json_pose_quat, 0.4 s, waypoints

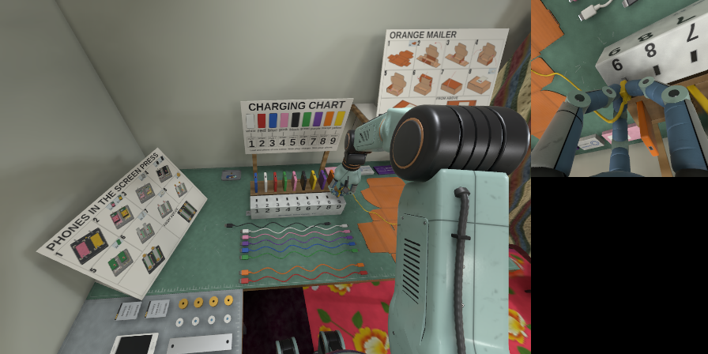R 514 -162 106, 1 -6 -100, 85 52 -2, 2, tips 0 -4 145, 14 8 143, -5 4 145. Base. Camera 54 201 695, 70 -8 -71, -12 -99 0
{"arm": {"position": [0.514, -0.162, 0.106], "rotation": [0.019, 0.490, 0.871, -0.022], "gripper": 0.002, "thumb": [0.000, -0.004, 0.145], "index": [0.014, 0.008, 0.143], "middle": [-0.005, 0.004, 0.145]}, "base": [0.000, 0.000, 0.000]}

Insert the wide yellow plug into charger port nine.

{"arm": {"position": [0.513, -0.162, 0.098], "rotation": [0.018, 0.566, 0.824, -0.023], "gripper": 0.024, "thumb": [0.000, 0.019, 0.129], "index": [-0.011, -0.007, 0.125], "middle": [0.023, -0.013, 0.119]}}
